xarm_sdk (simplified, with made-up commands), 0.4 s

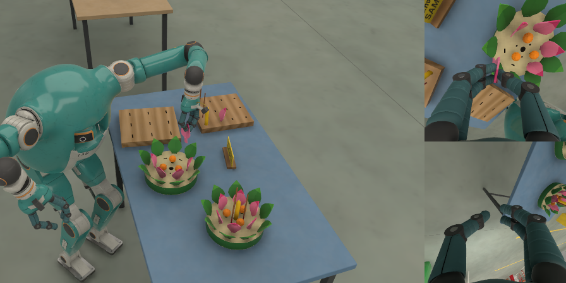R 462 -403 1011, 27 30 -91, 22 90 36, 17, tips 0 -18 146, 12 16 146, -12 17 146. L 427 254 939, -1 -10 -99, -8 -99 10, 0, tips 0 8 145, 12 -5 146, -12 -6 146. Base. Camera 1225 -843 2024, -40 65 -65, 81 58 8
right.set_servo_cartesian([462.4, -402.5, 1011.3, 158.2, 10.2, 162.0])
right.set_gripper_position(116)
right.move_thumb(0.0, -17.8, 145.9)
right.move_index(11.5, 16.3, 146.4)
right.move_middle(-11.5, 16.8, 146.2)
left.set_servo_cartesian([426.5, 253.8, 939.1, 174.0, 0.2, -4.5])
left.set_gripper_position(0)
left.move_thumb(0.0, 8.1, 145.3)
left.move_index(11.5, -5.1, 145.9)
left.move_middle(-11.5, -5.7, 145.6)
base.move(0.0, 0.0, 0.0)

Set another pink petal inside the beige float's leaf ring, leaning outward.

right.set_servo_cartesian([462.4, -402.4, 1011.2, 158.2, 10.2, 162.0])
right.set_gripper_position(117)
right.move_thumb(0.0, -17.0, 145.9)
right.move_middle(-11.5, 16.9, 146.2)
left.set_servo_cartesian([435.1, 212.4, 895.4, 174.8, -0.7, 1.7])
left.move_thumb(0.0, -1.3, 141.2)
left.move_index(11.5, 2.7, 142.1)
left.move_middle(-11.5, 1.3, 142.6)
base.move(0.0, 0.2, 0.0)
